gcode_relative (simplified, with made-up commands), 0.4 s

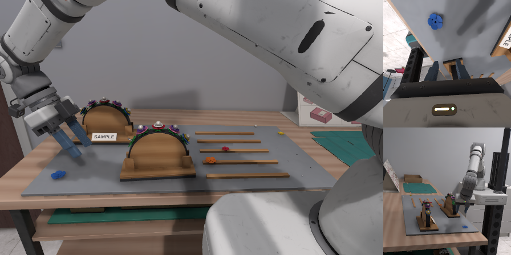R 383 491 92, -6 -49 -87, 99 -15 1, 43. Base. Camera -102 277 367, 91 -12 -41, -10 -99 5

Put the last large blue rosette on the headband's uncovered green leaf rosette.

G91 G1 X-5.1 Y43.6 Z-25.9 A14.9 B-2.3 C-3.9 S42.5
